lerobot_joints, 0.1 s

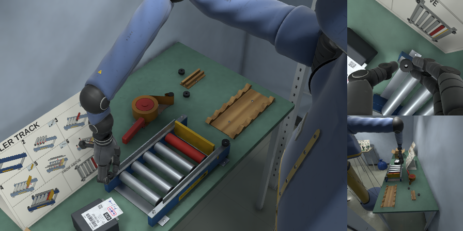R joints 90 34 -120 101 -61 -6 -114, 718 -195 95, 0 -1 -100, 0 -100 1, 28, tips 0 -27 177, 15 25 178, -15 24 178. Torso joints 884. Base. Camera 296 779 1460, 14 -68 -72, -98 -20 1
{"j1.pos": 89.8, "j2.pos": 34.1, "j3.pos": -119.8, "j4.pos": 101.1, "j5.pos": -61.2, "j6.pos": -6.3, "j7.pos": -114.3, "grip.pos": 19, "thumb_x.pos": 0.0, "thumb_y.pos": -26.5, "thumb_z.pos": 176.7, "index_x.pos": 15.2, "index_y.pos": 24.9, "index_z.pos": 178.0, "middle_x.pos": -15.2, "middle_y.pos": 23.9, "middle_z.pos": 178.2, "t1.pos": 883.6, "forward.pos": 0.0, "left.pos": 0.0, "turn_left.pos": 0.0}

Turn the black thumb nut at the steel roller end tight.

{"j1.pos": 91.6, "j2.pos": 33.3, "j3.pos": -123.0, "j4.pos": 101.6, "j5.pos": -58.6, "j6.pos": -5.6, "j7.pos": -137.2, "grip.pos": 18, "thumb_x.pos": 0.0, "thumb_y.pos": -24.1, "thumb_z.pos": 176.7, "index_x.pos": 15.2, "index_y.pos": 22.5, "index_z.pos": 177.9, "middle_x.pos": -15.2, "middle_y.pos": 21.6, "middle_z.pos": 178.3, "t1.pos": 883.5, "forward.pos": 0.0, "left.pos": 0.0, "turn_left.pos": 0.0}
